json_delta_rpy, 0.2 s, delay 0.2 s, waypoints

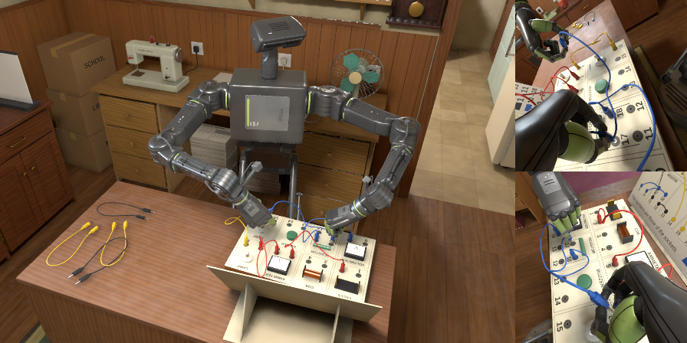R 456 29 913, -62 24 -74, 67 65 -35, 0, tips 17 36 105, 18 57 108, 6 44 63, -10 42 56, -22 41 51. L 466 251 864, -8 -2 -100, 1 100 -2, 0, tips 12 -39 124, 16 -59 125, 7 -45 62, -10 -43 56, -22 -41 51. Base. Camera 1494 65 1827, -81 -6 -58, -8 100 1

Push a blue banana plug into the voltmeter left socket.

{"right": {"position": {"x": -0.7, "y": 0.3, "z": 0.7}, "rotation": {"roll": 0.0, "pitch": -0.1, "yaw": 0.0}, "thumb": {"thumb_x": 1.4, "thumb_y": 10.8, "thumb_z": -5.2}, "index": {"index_x": 1.9, "index_y": -12.0, "index_z": -7.0}, "ring": {"ring_x": -0.1, "ring_y": 0.2, "ring_z": -0.3}, "little": {"little_x": 0.5, "little_y": -0.6, "little_z": 0.5}}, "left": {"position": {"x": -0.4, "y": -0.8, "z": -2.3}, "rotation": {"roll": 0.2, "pitch": -0.8, "yaw": 0.0}, "grip": 0.01, "thumb": {"thumb_x": 4.8, "thumb_y": -23.0, "thumb_z": -9.2}, "index": {"index_x": 3.5, "index_y": 20.8, "index_z": -8.8}, "middle": {"middle_x": 0.0, "middle_y": 0.0, "middle_z": -0.1}, "ring": {"ring_x": -0.1, "ring_y": -0.2, "ring_z": -0.4}, "little": {"little_x": 0.7, "little_y": 0.9, "little_z": 0.8}}, "base": {"forward": 0.4, "left": 0.1, "turn_left": 0.0}}
